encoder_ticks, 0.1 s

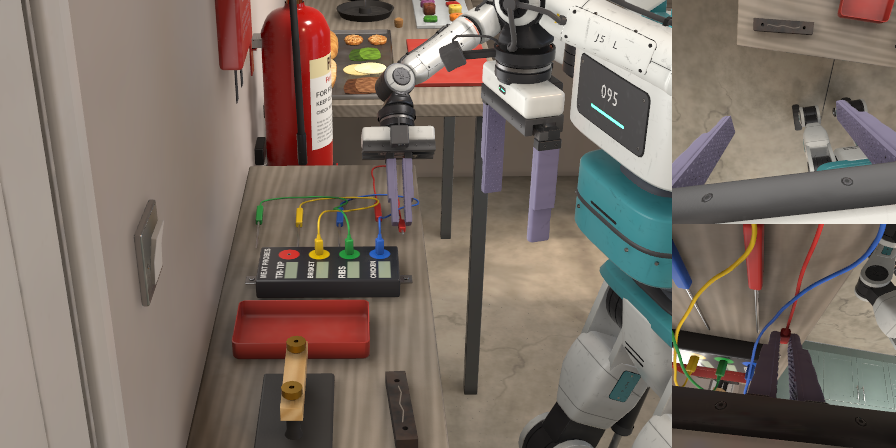R joints 93 90 -111 115 126 -50 106, 375 -267 37, 17 68 -71, -97 23 -1, 11. L joints 136 47 -105 99 123 -104 52, 401 240 302, 0 0 -100, 0 -100 0, 128. Torso joints 353. Base. Camera 897 1291 865, -22 -86 -46, -97 26 -2
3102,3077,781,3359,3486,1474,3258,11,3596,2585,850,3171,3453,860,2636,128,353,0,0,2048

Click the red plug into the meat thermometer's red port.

3153,3041,845,3402,3354,1385,3443,0,3596,2585,850,3171,3453,860,2636,128,353,0,0,2048
